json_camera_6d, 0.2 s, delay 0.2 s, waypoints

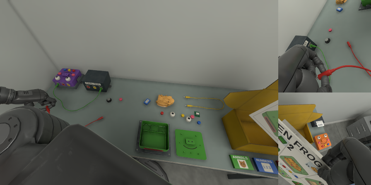R 516 51 77, -20 69 70, 85 -24 47, 0, tips 16 41 124, 21 53 125, 4 51 124, -13 50 122, -27 51 108. L -431 80 544, 5 65 76, -77 51 -38, 0, tips 18 -36 106, 19 -56 107, 7 -45 63, -10 -43 56, -22 -42 51. Base. Head 30 52. Camera 664, 0 -62 -79
{"right": {"position": [0.516, 0.051, 0.077], "rotation": [-0.494, -0.685, 0.535, 0.847, -0.240, 0.475], "gripper": 0.000, "thumb": [0.016, 0.041, 0.124], "index": [0.021, 0.053, 0.125], "middle": [0.004, 0.051, 0.124], "ring": [-0.013, 0.050, 0.122], "little": [-0.027, 0.051, 0.108]}, "left": {"position": [-0.431, 0.080, 0.544], "rotation": [0.638, 0.564, -0.525, -0.769, 0.511, -0.385], "gripper": 0.000, "thumb": [0.018, -0.036, 0.106], "index": [0.019, -0.056, 0.107], "middle": [0.007, -0.045, 0.063], "ring": [-0.010, -0.043, 0.056], "little": [-0.022, -0.042, 0.051]}, "base": [0.000, 0.000, 0.000], "head": [0.524, 0.907]}

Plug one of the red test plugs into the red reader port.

{"right": {"position": [0.515, 0.050, 0.076], "rotation": [-0.501, -0.681, 0.534, 0.842, -0.240, 0.483], "gripper": 0.000, "thumb": [0.018, 0.072, 0.108], "index": [0.019, 0.030, 0.113], "middle": [0.005, 0.043, 0.119], "ring": [-0.012, 0.048, 0.121], "little": [-0.028, 0.051, 0.108]}, "left": {"position": [-0.484, 0.156, 0.607], "rotation": [0.617, 0.562, -0.550, -0.785, 0.489, -0.380], "gripper": 0.000, "thumb": [0.019, -0.048, 0.099], "index": [0.021, -0.045, 0.101], "middle": [0.007, -0.044, 0.063], "ring": [-0.010, -0.042, 0.057], "little": [-0.021, -0.041, 0.052]}, "base": [0.000, 0.000, -0.001], "head": [0.525, 0.907]}
